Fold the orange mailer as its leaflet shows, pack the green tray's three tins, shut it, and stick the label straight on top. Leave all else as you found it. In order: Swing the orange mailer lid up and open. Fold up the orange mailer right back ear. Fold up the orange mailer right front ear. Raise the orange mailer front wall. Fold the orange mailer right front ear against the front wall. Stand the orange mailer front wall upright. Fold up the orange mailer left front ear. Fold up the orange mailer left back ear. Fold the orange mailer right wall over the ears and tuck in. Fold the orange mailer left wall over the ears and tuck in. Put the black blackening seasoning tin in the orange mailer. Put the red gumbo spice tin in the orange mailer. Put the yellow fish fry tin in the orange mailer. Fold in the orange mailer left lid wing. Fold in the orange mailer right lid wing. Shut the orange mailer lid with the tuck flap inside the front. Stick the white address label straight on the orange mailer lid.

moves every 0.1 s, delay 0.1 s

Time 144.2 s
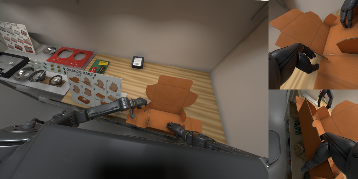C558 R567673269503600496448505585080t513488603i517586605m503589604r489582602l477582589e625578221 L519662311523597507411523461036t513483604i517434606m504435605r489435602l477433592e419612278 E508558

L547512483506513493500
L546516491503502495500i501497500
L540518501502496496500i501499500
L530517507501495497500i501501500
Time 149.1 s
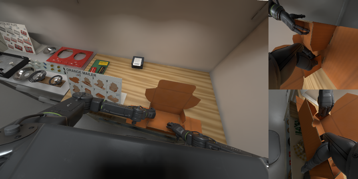C558 R567673269503600496448505585080t513488603i517586605m503589604r489582602l477582589e624578221 L529667302509574566406484531000t514466603i518456606m503459604r489461602l477460592e433610290 E508558

L497515492516498497500
R501505499 L497515493
R500496496 L498512496
R500487494 L498509497501500500500
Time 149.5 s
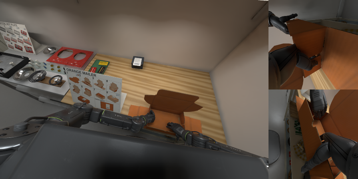C558 R567673269503600495448505585080t513488603i517586605m504589604r489582602l477582589e625578221 L529670300510562578405483526000t514467603i518457606m503459604r489462602l477460592e433614284 E508558

R499486494 Lt506461471
Ri500503499m500501500r500507500l500506497
hold
Rr500506500
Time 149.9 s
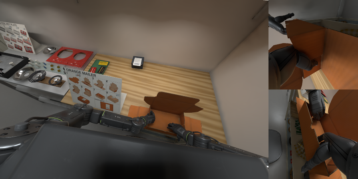C558 R567670267504600493448508585080t513489603i517587605m503589605r489586603l477585587e625575221 L529670299511562578405483527000t513467603i518457605m503459603r489462602l477460592e433614283 E508558

hold
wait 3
R499499499
R499498498
hold
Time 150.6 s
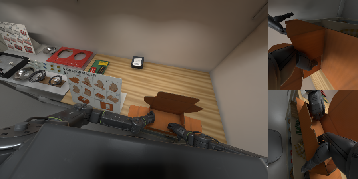C558 R567669267504600492448509585080t512489603i517589604m503590605r489590602l477588586e626574221 L529670299511562578405483527000t513467603i518457605m503459603r489462602l477460592e433614283 E508558

R499499499
hold
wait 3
Re497504490
Re495507482
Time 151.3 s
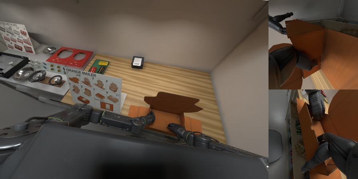C558 R567669267504600492448509585080t512489603i517589604m503590605r489590602l477588586e625575220 L529670299511562578405483527000t513467603i518457605m503459603r489462602l477460592e433614283 E508558

Re492511475
Re490512471
Re487514468
Re483516464
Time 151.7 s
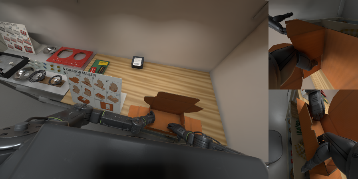C558 R567669267504600492448509585080t512489603i517589604m503590605r489590602l477588586e623578212 L529670299511562578405483527000t513467603i518457605m503459603r489462602l477460592e433614283 E508558

Re479519461
Re474521459
Re468524457
Re460527456
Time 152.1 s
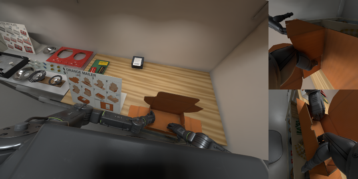C558 R567669267504600492448508585080t512489603i517589604m503590605r489590602l477588586e615584200 L529670299511562578405483527000t513467603i518457605m503459603r489462602l477460592e433614283 E508558

Re452530456
Re443532458
Re434535462
Re425537468
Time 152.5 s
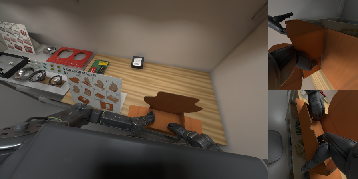C558 R567669267504600492449508585080t512489603i517589604m503590605r489590602l477588586e599595186 L529670299511562578405483527000t513467603i518457605m503459603r489462602l477460592e433614283 E508558

Re419537476
Re434528486
R499500499 L497507499
hold
